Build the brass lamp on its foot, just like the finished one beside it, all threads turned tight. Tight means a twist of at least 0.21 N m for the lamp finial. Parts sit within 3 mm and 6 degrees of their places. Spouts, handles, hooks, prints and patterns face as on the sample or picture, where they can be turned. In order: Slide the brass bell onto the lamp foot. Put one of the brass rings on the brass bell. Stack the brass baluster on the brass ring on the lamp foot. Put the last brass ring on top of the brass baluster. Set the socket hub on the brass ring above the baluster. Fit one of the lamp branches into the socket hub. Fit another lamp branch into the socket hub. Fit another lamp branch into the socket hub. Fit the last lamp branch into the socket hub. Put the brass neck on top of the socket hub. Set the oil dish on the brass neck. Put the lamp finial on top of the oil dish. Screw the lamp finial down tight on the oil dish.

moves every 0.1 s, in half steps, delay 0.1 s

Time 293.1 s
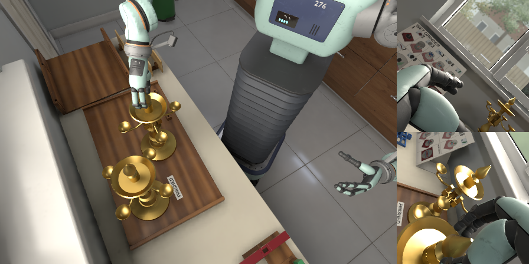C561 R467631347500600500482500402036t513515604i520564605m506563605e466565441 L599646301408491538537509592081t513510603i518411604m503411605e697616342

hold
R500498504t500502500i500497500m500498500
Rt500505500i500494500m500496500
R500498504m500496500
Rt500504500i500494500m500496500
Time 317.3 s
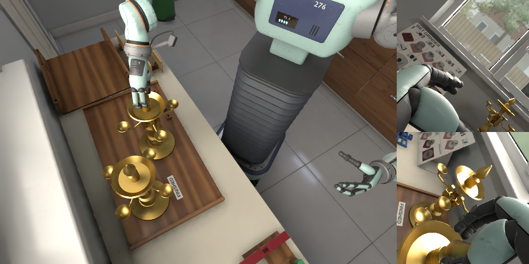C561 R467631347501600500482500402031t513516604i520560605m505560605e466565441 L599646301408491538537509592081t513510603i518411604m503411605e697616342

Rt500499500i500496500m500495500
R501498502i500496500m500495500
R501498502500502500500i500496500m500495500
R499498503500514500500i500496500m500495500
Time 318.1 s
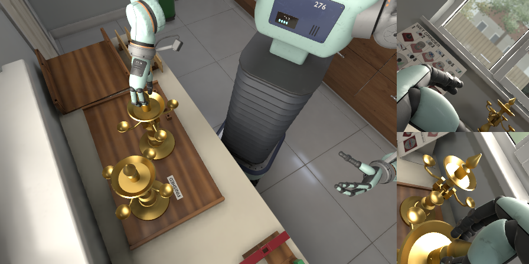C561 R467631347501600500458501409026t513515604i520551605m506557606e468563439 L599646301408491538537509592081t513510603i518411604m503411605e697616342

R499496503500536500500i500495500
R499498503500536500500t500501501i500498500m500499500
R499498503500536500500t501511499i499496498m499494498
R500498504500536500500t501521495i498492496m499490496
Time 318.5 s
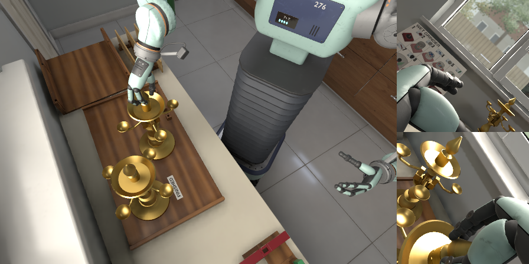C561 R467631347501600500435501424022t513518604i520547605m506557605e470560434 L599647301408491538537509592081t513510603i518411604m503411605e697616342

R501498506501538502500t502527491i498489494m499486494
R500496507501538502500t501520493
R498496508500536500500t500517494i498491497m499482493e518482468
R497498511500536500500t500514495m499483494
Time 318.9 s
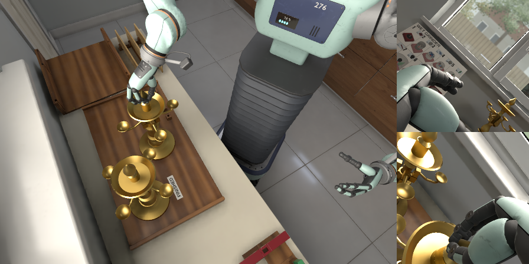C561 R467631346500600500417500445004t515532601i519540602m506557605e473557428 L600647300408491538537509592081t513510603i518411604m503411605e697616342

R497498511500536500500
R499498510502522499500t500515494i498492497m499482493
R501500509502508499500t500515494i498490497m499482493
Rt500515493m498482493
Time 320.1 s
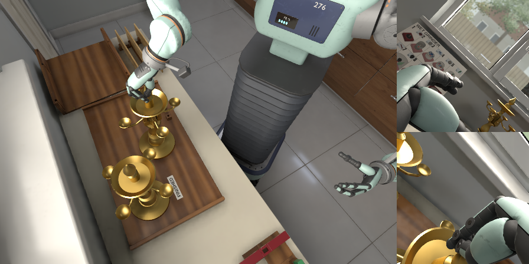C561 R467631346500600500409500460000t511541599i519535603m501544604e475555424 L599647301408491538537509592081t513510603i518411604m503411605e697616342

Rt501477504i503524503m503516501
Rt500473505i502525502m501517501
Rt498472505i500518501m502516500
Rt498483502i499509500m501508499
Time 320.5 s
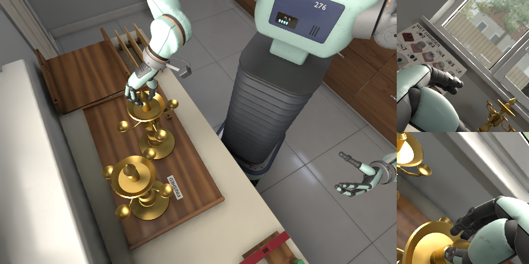C561 R467631347500600500409500460030t513518604i522560606m505563606e475555424 L600647301408491538537509592081t513510603i518411604m503411605e697616342

Rt500495500i498504499
Rt501501500m500499500
Rm500497500
Rm500496500
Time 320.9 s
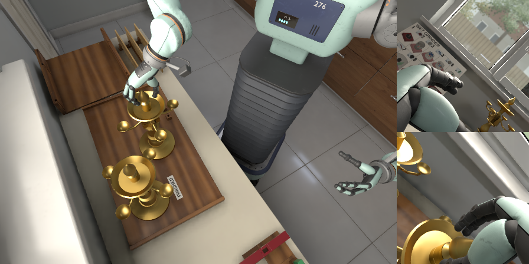C561 R467631347500600500409501460039t512514604i520564605m506567605e475555424 L599646301408491538537509592081t513510603i518411604m503411605e697616342

hold
hold
hold
hold
R500498504500482500500
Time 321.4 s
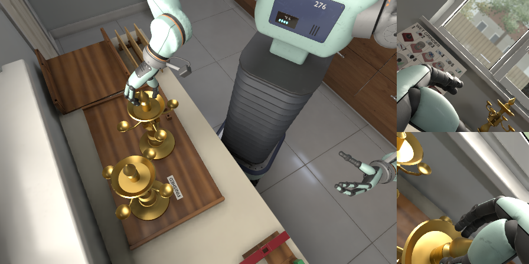C561 R467631347500600500409501460036t513515604i520564605m506564605e475555424 L599646301408491538537509592081t513510603i518411604m503411605e697616342

R500500507500462500500
R500500507499440498500
R499498505499422498500
R499498505499416498500
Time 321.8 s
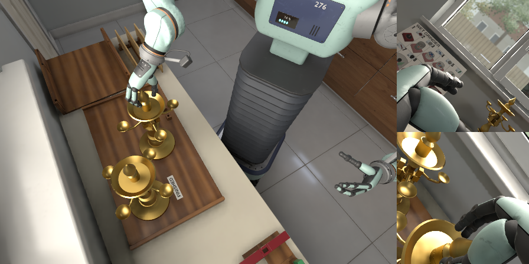C561 R467631347501600501434501425036t513515604i520564605m506564605e470560434 L599646301408491538537509592081t513510603i518411604m503411605e697616342

R499498503499418498500
R500496500497432499500
R500496500497452499500
R501498502498474501500e498506504
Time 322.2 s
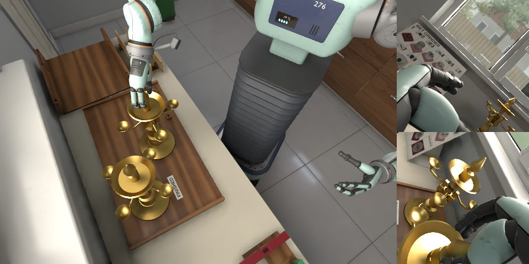C561 R467631348501600501475501403036t513515604i520564605m506564605e467565440 L599646301408491538537509592081t513510603i518411604m503411605e697616342

hold
R501496502
hold
Rt500503500i500498500m500497500
Rt500505500i500496500m500495500
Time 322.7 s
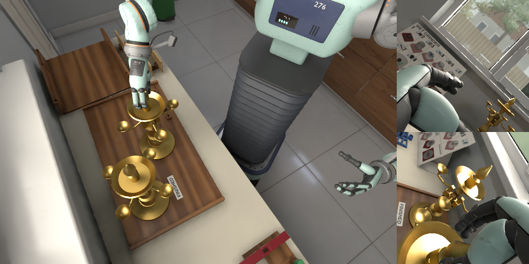C561 R467631347500600500482500402037t513515604i520564605m506563605e466565441 L599646301408491538537509592081t513510603i518411604m503411605e697616342

R500496504502500499500t500501500
Rt500499500i500496500m500495500
Ri500496500m500495500
Rm500495500
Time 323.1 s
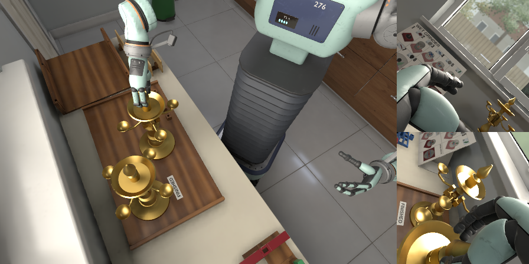C561 R467631348501600501482501402030t513515605i520559605m506558605e466565441 L599646301408491538537509592081t513510603i518411604m503411605e697616342

R501498502500502500500i500496500m500495500
R501498502500516500500i500496500m500495500
R499498503500530500500i500496500m499500500
R500496504500536500500i500496501
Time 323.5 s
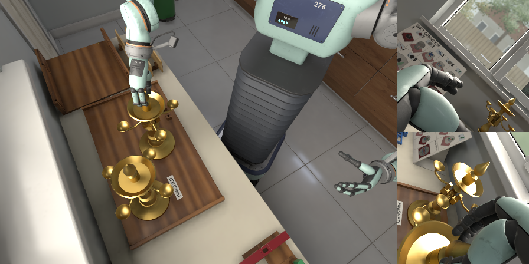C561 R467631347501600501474501403027t513515605i520555605m506554606e467565440 L599646301408491538537509592081t513510603i518411604m503411605e697616342

R500496504498536501500i500496500
R499496503498536501500i500495500m500499499
R499496503500536500500i500494500
R502498503500536500500i500495500
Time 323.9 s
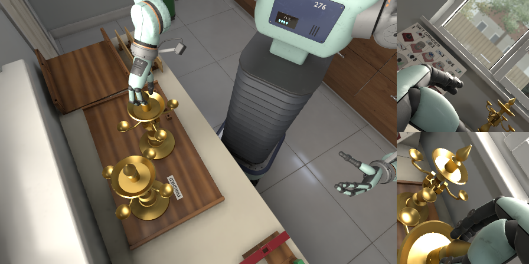C561 R467631347501600500446501416025t513515605i520549606m505556606e469561437 L599646301408491538537509592081t513510603i518411604m503411605e697616342

R500498504501536502500i500494500
R500498504501538502500t500506500i500496499m500496499e515482470
R500498504500538500500t501517497i498493497m499491497
R499498505500536500500t502526493i497489495m499486495
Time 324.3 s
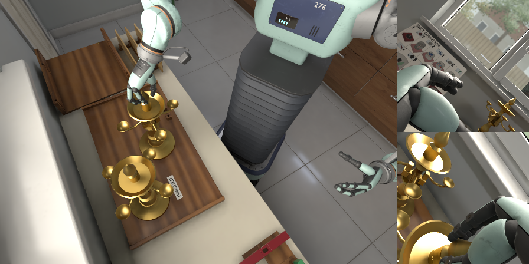C561 R467631347500600501427500432021t513517605i520545606m506557606e471559433 L599647301408491538537509592081t513510603i518411604m503411605e697616342

R500496507500536500500t502524491i497489494m499485493
R499496510502538499500t501520493i498489495m499482493
R499498510502536499500t500516494i498491496
R499498510500522500500
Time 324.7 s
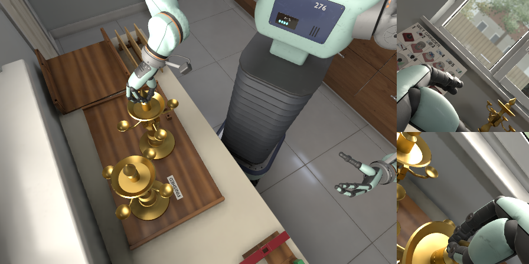C561 R467631347501600501411501454002t516533601i519540603m506555606e474556426 L599647301408491538537509592081t513510603i518411604m503411605e697616342

Rt500515494i497489496m498482493
Rt500515493i499488495
Rt501516493i498487495m498482493
Ri497487494
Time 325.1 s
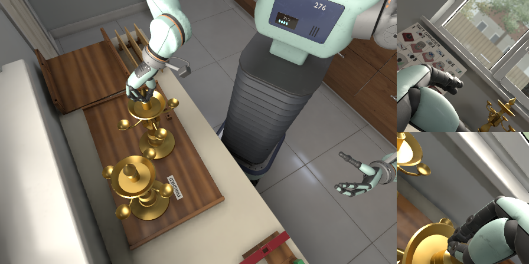C561 R467630347500600500409500460000t515534601i519540605m504551606e475555424 L599647301408491538537509592081t513510603i518411604m503411605e697616342

Rt500516493m500484493
R500496504500500500500t501516493m501484493
hold
Rt501517492i494487493m498486493
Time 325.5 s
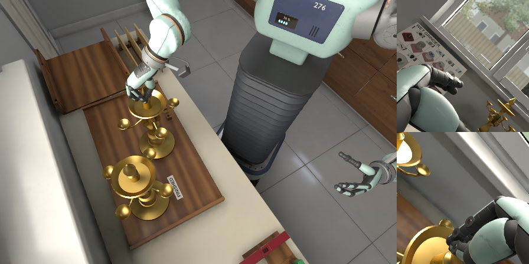C561 R466630346500600500408500460000t514536601i520539605m507546605e475555424 L599647301408491538537509592081t513510603i518411604m503411605e697616342

Rm496487493
Rt502517492
Rt502511495i496493496m497491495
Rt501495501i500506501m498502499
Rt499480503i502521502m499514500
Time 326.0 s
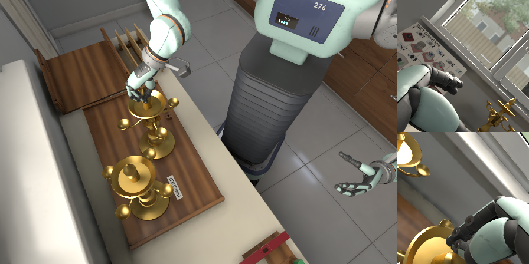C561 R467630346500600500408500460000t513538601i520540605m508545605e475555424 L599647301408491538537509592081t513510603i518411604m503411605e697616342

Rt499476503i503521501m498516500
Rt498477503i501518500m497514499
Rt499486501i498509499m497509499
Rt500496501m499505500
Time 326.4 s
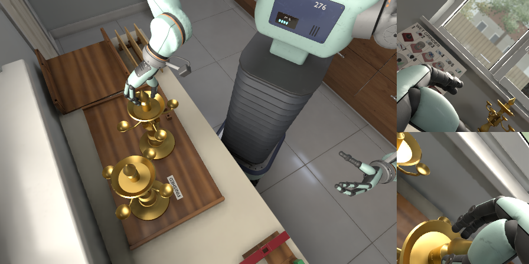C561 R467630347500600500408500460034t512516604i522561606m505564605e475555424 L599646301408491538537509592081t513510603i518411604m503411605e697616342

Rt500501500m500499500
Ri500501500
Rt500502500
hold
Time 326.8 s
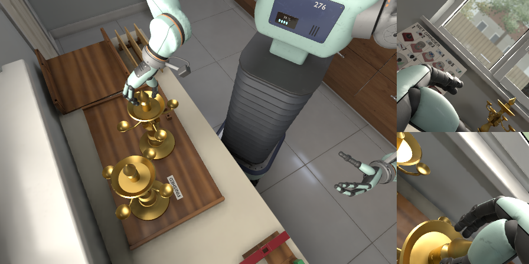C561 R467630347500600501408500460036t513515604i520563605m505564605e475555424 L599647301408491538537509592081t513510603i518411604m503411605e697616342

hold
hold
hold
R500500504502482499500
R501502506502462499500
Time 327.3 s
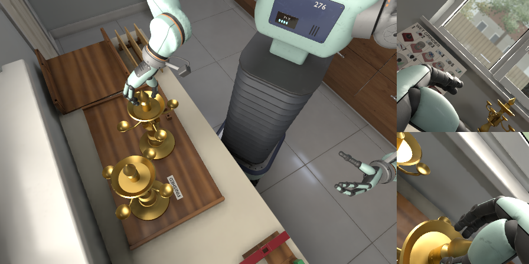C561 R467630347500600501411501455036t513515604i520563605m505564605e474556425 L599647301408491538537509592081t513510603i518411604m503411605e697616342

R501500506499440498500
R500498504499422498500
R499498505499416498500
R499498503497418499500
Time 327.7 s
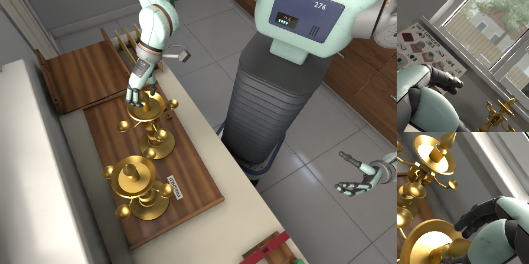C561 R467631347501600502440502420036t513515604i520563605m505564605e470560434 L599646301408491538537509592081t513510603i518411604m503411605e697616342

R501496502497432499500
R500496500497452499500e494512513
R501498502499474498500
hold
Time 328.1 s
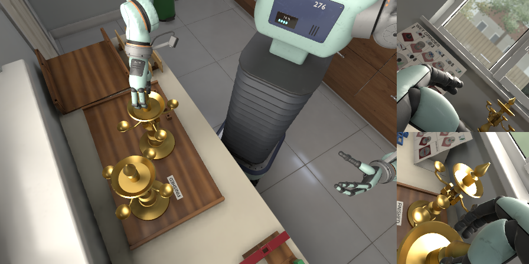C561 R467631347500600501480501402036t513515604i520563605m505564605e467565440 L599646301408491538537509592081t513510603i518411604m503411605e697616342

R499496503500498500500
hold
hold
R501498502i500497500m501498500
Ri500495500m501496500
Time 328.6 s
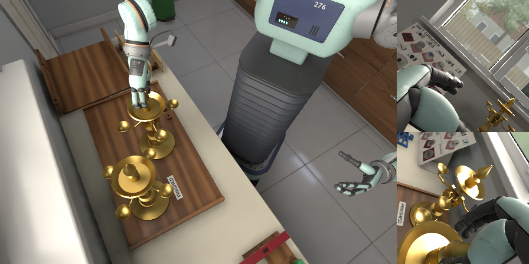C561 R467631347501600501482501402036t513515604i520563605m505564605e466565441 L599646301408491538537509592081t513510603i518411604m503411605e697616342

Rm500496500
Ri500495500m500496500
Ri500495500m500496500
R502498503498504501500i500495500m500496500
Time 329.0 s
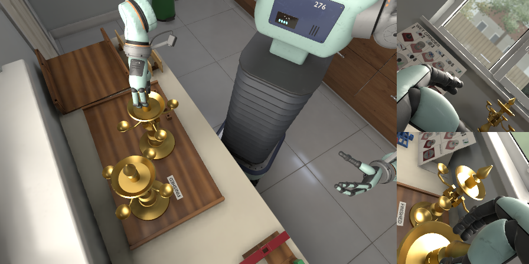C561 R467631347501600501482501402030t513515605i520557605m506559605e466565441 L599646301408491538537509592081t513510603i518411604m503411605e697616342

R502498503498516501500i500495500m500496500
R499498503500530500500i500495500m500496500
R499496503500536500500i500495500m500496500
R501496502500536500500i500495500m500501500
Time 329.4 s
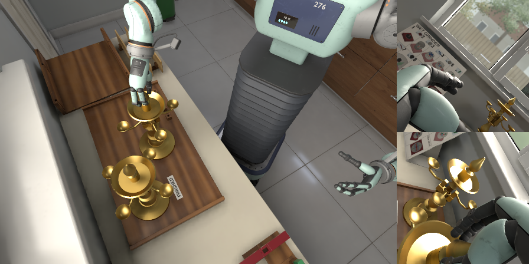C561 R467631348500600500464500407025t513515604i520551605m506555605e467563440 L599646301408491538537509592081t513510603i518411604m503411605e697616342

R501498502500536500500t500499500i500495500
R499496503500536500500i500495500
R500496504500536500500i500495500
R500498504500538500500t500505500i499498500m500499500
